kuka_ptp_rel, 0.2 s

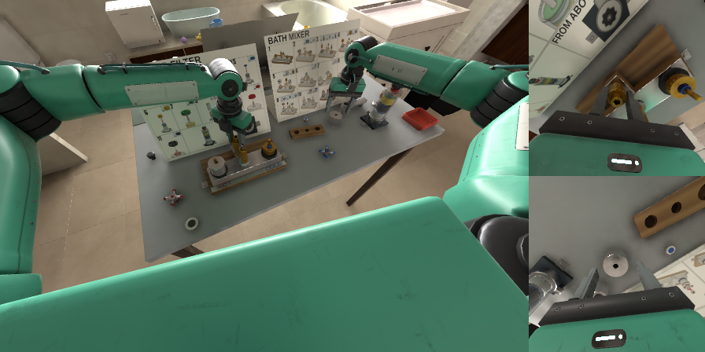R joints 90 58 -95 82 -89 85 -137, 645 -454 61, -1 0 -100, 32 95 0, 71. L joints 96 15 -100 95 95 -81 -145, 551 -27 85, 0 0 -100, -69 -72 0, 33. Torso joints 601. Base. Camera 123 -19 527, 52 -13 -85, -24 -97 0

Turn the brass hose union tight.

R: PTP_REL {A1 0.00, A2 0.05, A3 0.01, A4 0.03, A5 0.01, A6 -0.01, A7 -0.02}
L: PTP_REL {A1 -0.19, A2 0.28, A3 0.23, A4 0.05, A5 -0.10, A6 0.22, A7 21.98}
L: GRIP(42.6)
